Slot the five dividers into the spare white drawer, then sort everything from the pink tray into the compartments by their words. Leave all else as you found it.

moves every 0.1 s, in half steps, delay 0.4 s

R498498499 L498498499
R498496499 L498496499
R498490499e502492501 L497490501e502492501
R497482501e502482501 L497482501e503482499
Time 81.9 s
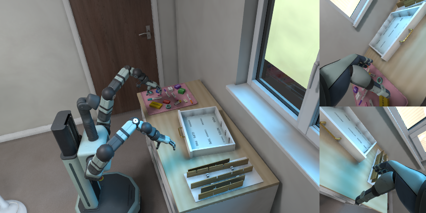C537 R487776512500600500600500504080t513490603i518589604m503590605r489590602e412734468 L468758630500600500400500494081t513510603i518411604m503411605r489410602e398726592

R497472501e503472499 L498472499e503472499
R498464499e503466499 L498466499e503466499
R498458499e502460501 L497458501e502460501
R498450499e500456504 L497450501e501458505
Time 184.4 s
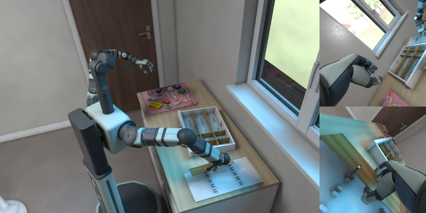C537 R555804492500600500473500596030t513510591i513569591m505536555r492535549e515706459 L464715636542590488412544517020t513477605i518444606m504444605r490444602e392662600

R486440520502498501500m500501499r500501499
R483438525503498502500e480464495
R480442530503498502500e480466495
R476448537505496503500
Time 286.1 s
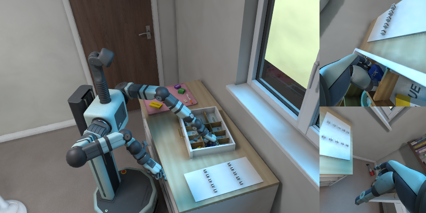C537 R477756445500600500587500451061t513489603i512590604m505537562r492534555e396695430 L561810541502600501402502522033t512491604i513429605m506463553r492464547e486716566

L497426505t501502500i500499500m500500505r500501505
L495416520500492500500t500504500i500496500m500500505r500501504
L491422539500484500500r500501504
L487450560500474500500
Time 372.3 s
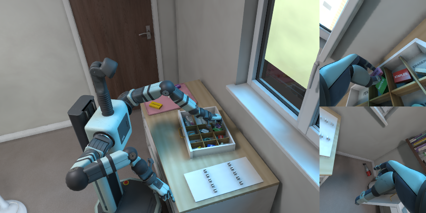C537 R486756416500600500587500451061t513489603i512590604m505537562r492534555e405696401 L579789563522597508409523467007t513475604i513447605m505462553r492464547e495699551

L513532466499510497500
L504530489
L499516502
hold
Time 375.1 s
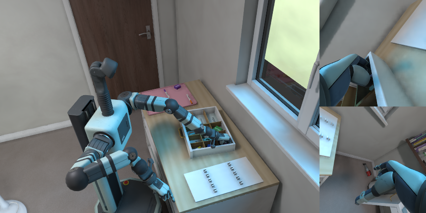C537 R485756416500600500587500451061t513489603i512590604m505537562r492534555e405696401 L587811542525597506405526482008t513475604i513447605m505462553r492464547e499725544

Lt500502500i500499500
Lt500503500i500498500
L498500503
Lt500503500
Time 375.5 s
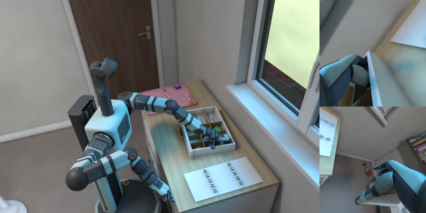C537 R485756416500600500587500451061t513489603i512590604m505537562r492534555e405696401 L587812542525597506405526482010t513476604i513445605m505462553r492464547e499725544

Lt500503500i500500499
L499494502t500503500
L499482502i500501500
L499464502i500500501m500501502r500501502
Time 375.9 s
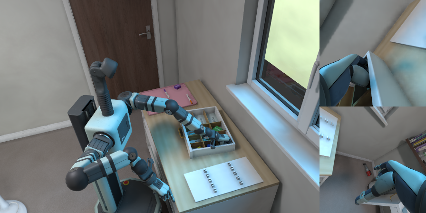C537 R485756416500600500587500451061t513489603i512590604m505537562r492534555e405696401 L587812542525597506405526482012t513477604i513443605m505462553r492464547e499725544

L497444501t500499500m500501505r500501504
L497432501i500499500m500502506r500502505
L499424502m500500505r500501505
L499430502m500500504r500501505
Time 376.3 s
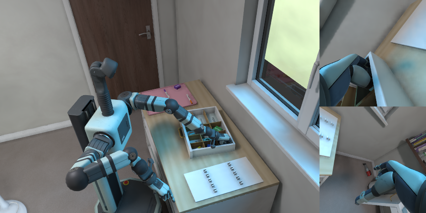C537 R486756416500600500587500451061t513489603i512590604m505537562r492534555e405696401 L587808542525597506405526482014t513480604i513444605m506462553r492464547e498722544

L499448502m500499503
L498468503
L498486503m500500502
hold
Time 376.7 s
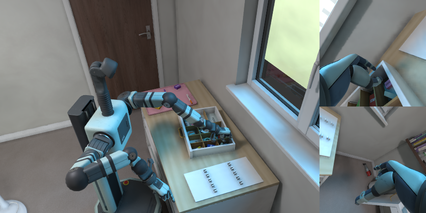C537 R485756416500600500587500451061t513489603i512590604m505537562r492534555e405696401 L587793542525597506405526482013t513479604i513443605m506464560r492466553e496709544

hold
hold
L499498502 B496506498
B489517493
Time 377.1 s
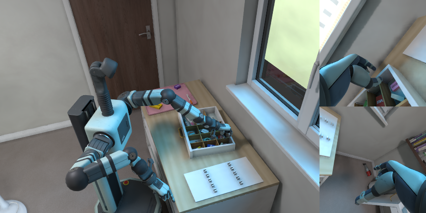C537 R486756416500600500587500451061t513489603i512590604m505537562r492534555e405696401 L587789542525597506405526482013t513479604i513442605m506464562r492467555e495706545

B482529487
B476539484
B471546481
B470549480
B471547480
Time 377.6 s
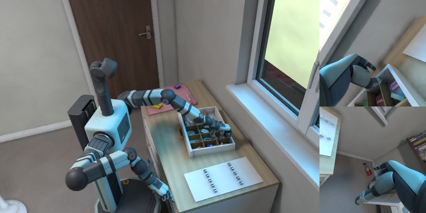C537 R483757418500600501587500450061t513489603i512590604m505537562r492534555e400695409 L586789543525597506405526484013t513479604i513442605m506464562r492467555e493706550

B475541483
B480532486
B487522491
B494509496
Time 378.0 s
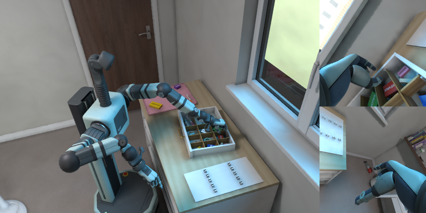C537 R469756439501600500584499445061t513489603i512590604m505537562r492534555e386695433 L579789557526597504404526489013t513479604i513442605m506464562r492467555e488706568

hold
hold
hold
hold
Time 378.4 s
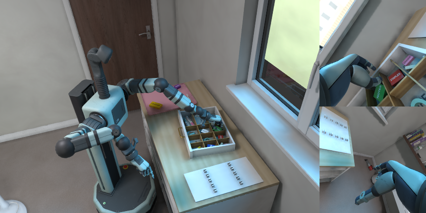C537 R461756451500600499582499442061t513489603i512590604m505537562r492534555e380696445 L576789565526597503404526493013t513479604i513442605m506464562r492467555e485706577

hold
L499498506
hold
hold
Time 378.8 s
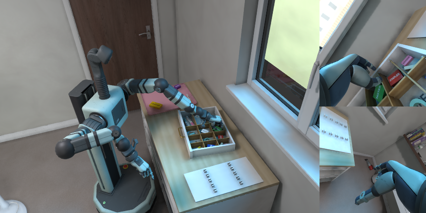C537 R462756449500600500582500442061t513489603i512590604m505537562r492534555e380696444 L576789563526597504404526493013t513479604i513442605m506464562r492467555e485706576

hold
L494498518500498500500t500503500i500498500
L490498536499496502500t500506500i500494500
L485498561499494502500t500509500i500491500
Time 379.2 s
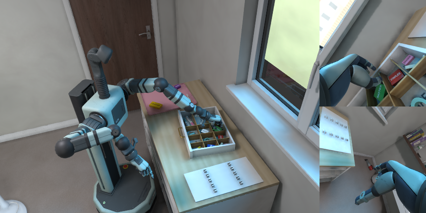C537 R461756450500600500582500442061t513489603i512590604m505537562r492534555e380696444 L576789564526597503404526493013t513479604i513442605m506464562r492467555e485706577

L479498578499494502500t500511500i500489500
L475498592498492503500t500512500i500489500
L474498598499490506500t500512500i500489500
L474498601500490504500t500509500i500491500
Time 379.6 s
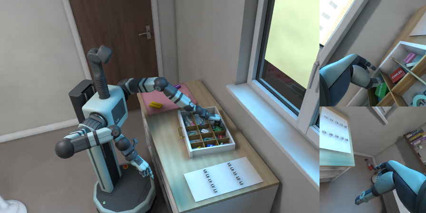C537 R461756449500600500582500442061t513489603i512590604m505537562r492534555e380696444 L575789569525597504404525491018t513482604i513439605m506464562r492467555e486703579

L474498601498490503500t500506500
L473498600498490503500
L473498600500490504500
L472498602500488504500
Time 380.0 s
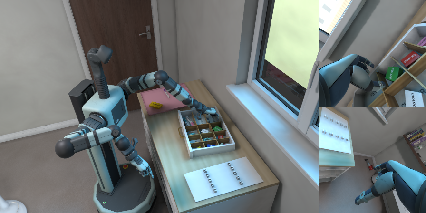C537 R461756450500600500582500442061t513489603i512590604m505537562r492534555e380696444 L569789589522598504404522484038t513495604i513426605m506464562r492467555e486696589

L473498600500490504500
L474498598500490504500
L471498599498490503500
L468498600498490503500
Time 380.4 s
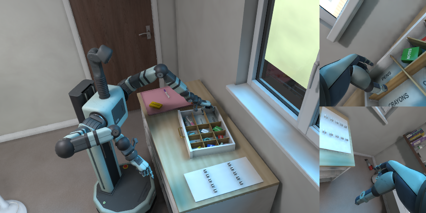C537 R461756450500600500582500442061t513489603i512590604m505537562r492534555e380696444 L563789611519598505405519477044t513500604i513422605m506464562r492467555e487691601

L468498600498490503500
L467498599498490503500
L465498598500490504500
L465498598500490504500
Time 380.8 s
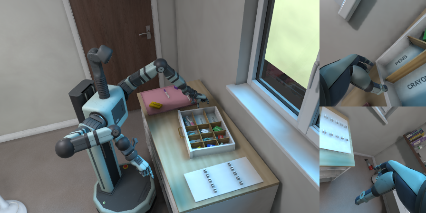C537 R461756450500600500582500442061t513489603i512590604m505537562r492534555e380696444 L557789633515599505406516469044t513500604i513422605m506464562r492467555e486689613

L464498595498490503500
L461498596498490503500
L461496596498490503500
L461496596498490503500
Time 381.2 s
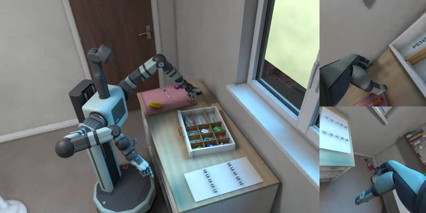C537 R461756450500600500582500442061t513489603i512590604m505537562r492534555e380696444 L550789655511599505408513462044t513500604i513422605m506464562r492467555e483688626

L460498595498490503500
L458498594498488503500
L458496594498488503500
L456496593498490503500
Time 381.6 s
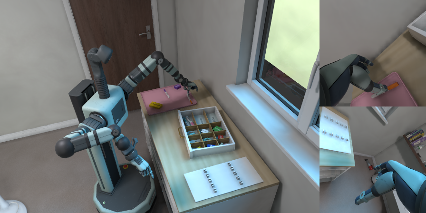C537 R461756450500600500582500442061t513489603i512590604m505537562r492534555e380696444 L541788676508600504411509455044t513500604i513422605m506464562r492467555e479689638

L457498591498490503500
L456498593498490503500
L455498594499490502500
L456498593499490502500
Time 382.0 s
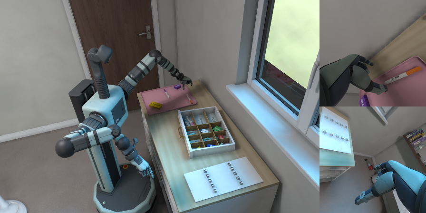C537 R462756450500600500582500442061t513489603i512590604m505537562r492534555e380696444 L532788697505600503415506447044t513500604i513422605m506464562r492467555e475692649

L457500591498490503500
L460508583498490503500
L466518568499492502500
L479526543
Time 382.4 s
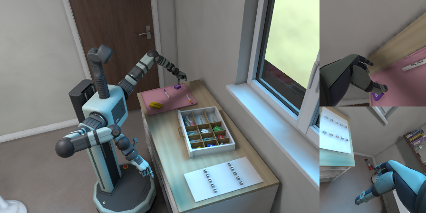C537 R462756450500600500582500442061t513489603i512590604m505537562r492534555e380696444 L523788718502600501419503441044t513500604i513422605m506464562r492467555e469698660

L490528517502498501500
L496516502
hold
hold
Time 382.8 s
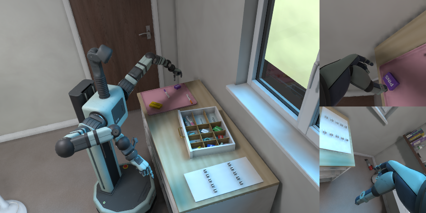C537 R461756450500600500582500442061t513489603i512590604m505537562r492534555e380696444 L515792734500600500423500436044t513500604i513422605m506464563r492467555e464709668

hold
hold
hold
hold
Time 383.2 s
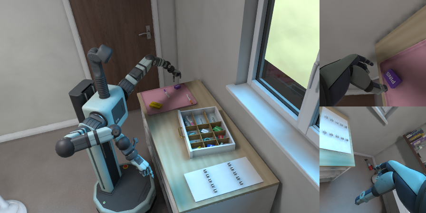C537 R462756450500600500582500442061t513489603i512590604m505537562r492534555e380696444 L514795736499600500424500435044t513500604i513422605m506464563r492467555e464710669

L498498496
L497496493
L499496495
hold
hold
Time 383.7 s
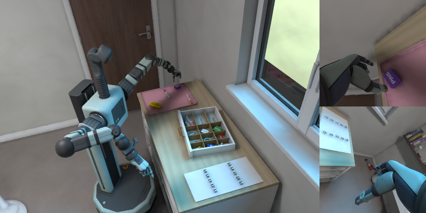C537 R462756450500600500582500442061t513489603i512590604m505537562r492534555e380696444 L514795735499600500424500435044t513500604i513422605m506464562r492467555e464710669

L497512498
L495528497498500499500
L495542497
L498550496t500497500i500502500
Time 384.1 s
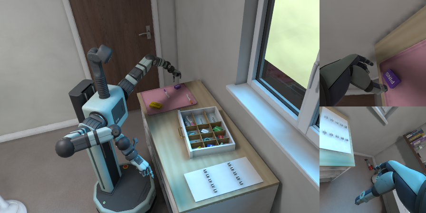C537 R462756450500600500582500442061t513489603i512590604m505537562r492534555e380696444 L515795735500600500424500435044t513500604i513422605m506464563r492467555e465710669

L498550496t500498500i500501500
L497544498t500493501i500505501m500500499
L498532499t500498500i500501500m499500500
L497522501t500497500i500504500
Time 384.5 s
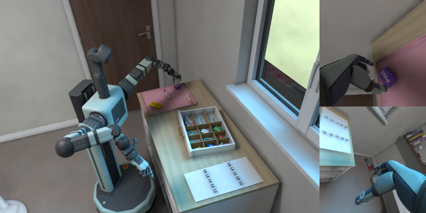C537 R462756450500600500582500442061t513489603i512590604m505537562r492534555e380696444 L514804734500600500424500436044t513499604i513422605m506464563r492467555e464716670

L497512501t500497500
Li500503500
L498498499t500496500i500504500
Lt500497500i500504500m501500500
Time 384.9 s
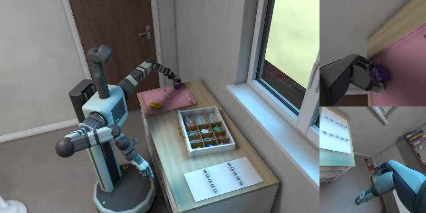C537 R462756450500600500582500442061t513489603i512590604m505537562r492534555e380696444 L514812734500600500424500436038t513495604i513425606m505464562r492467555e463722672

Lt500497500i500504500
Lt500496500i500504500
Lt500498500i500502500
Lt500494500i500506500m500500499r500500499
Lt501490499i501510499m500500497r500500497
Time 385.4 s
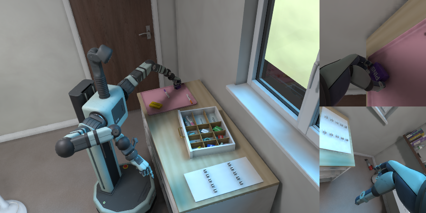C537 R462756450500600500582500442061t513489603i512590604m505537562r492534555e380696444 L514813734500600500424500436031t513491605i513431606m506464562r492467555e463723673

Lt501489499i501511499
L499496497t501487498i501512498m500500497
L499484497m500500497r500500498
L498466499r500500498
L499440497m500500497r500500498
L499418495
L505408480500504500500m500500497r500500498
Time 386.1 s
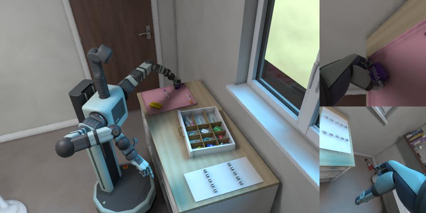C537 R462756450500600500582500442061t513489603i512590604m505537562r492534555e380696444 L514813734500600499424499436029t513489604i513432605m506463559r492467552e463722672

L513412459500508500500
L526442434500512500500
L534474411500518500500m500499498r500499499
L538494401499520502500
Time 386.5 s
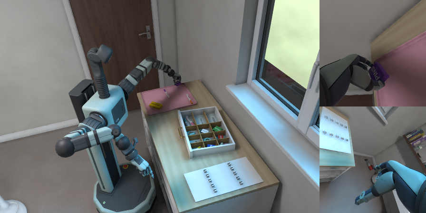C537 R462756450500600500582500442061t513489603i512590604m505537562r492534555e380696444 L515799733500600500423500436029t513489604i513432605m506463556r492467550e466709668

L542498399499520502500
L542500399500520500500
L539498400500520500500t500488499r500499499
L537498399498518499500
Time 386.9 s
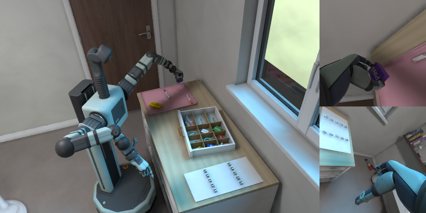C537 R462756450500600500582500442061t513489603i512590604m505537562r492534555e380695444 L521788717500600500417500445029t513489604i513432605m506463553r492466548e471697657

L537498399498518499500
L534498399500520500500
L530498399500520500500
L525500396500520500500
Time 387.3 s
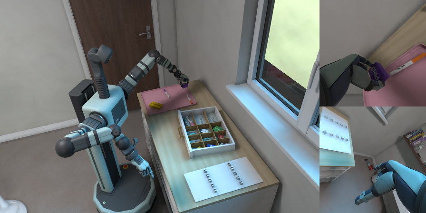C537 R462756450500600500582500442061t513489603i512590604m505537562r492534555e380695444 L531788695500600500409500458029t513489604i513432605m506462553r492465548e476691646

L523500395500520500500
L519498395497518501500
L514498394497518501500
L510498394500518500500
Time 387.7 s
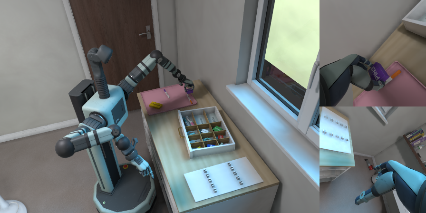C537 R462756450500600500582500442061t513489603i512590604m505537562r492534555e380696444 L538788673500600500404500472029t512489604i513432605m506462553r492465547e480688635

L506498392500518500500
L502498392500518500500
L498500394500518500500
L494500394498518499500
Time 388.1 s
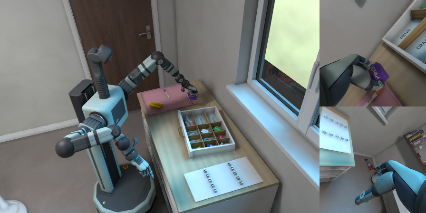C537 R462756450500600500582500442061t513489603i512590604m505537562r492534555e380696444 L543788649499600500401499486029t512489604i513432605m506462553r492465547e482685623

L491498394498518499500
L488498395500518500500
L486498394500516500500
L485500396500516500500
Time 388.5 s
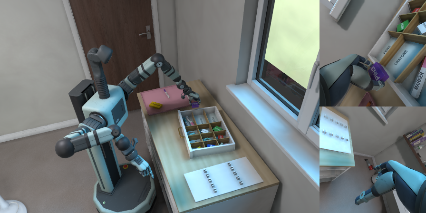C537 R461756450500600500582500442061t513489603i512590604m505537562r492534555e380696444 L543788625499600500400499500029t512489604i513432605m506462553r492465547e482683610

L484500395500516500500
L484500395500516500500
L484498395500518500500
L484498395497518501500
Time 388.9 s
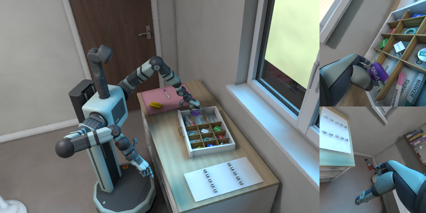C537 R461756450500600500582500442061t513489603i512590604m505537562r492534555e380696444 L541788601500600500401500513029t512489604i513432605m506462553r492465547e479682597

L485500396497516501500
L487504401500516500500
L487510413500514500500
L492520444498508499500e508520486
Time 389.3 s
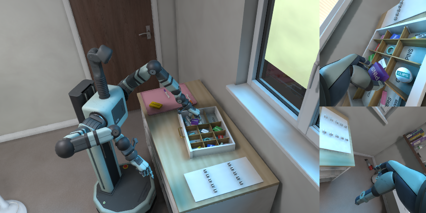C537 R461756449500600500582500442061t513489603i512590604m505537562r492534555e380696444 L538788578500600501403500526029t512489604i513432605m506462553r492465547e475682585

L494526478498504499500e518520501
L499518497t502488499r500499499e513514501
Le505508499
L497498501500500500500
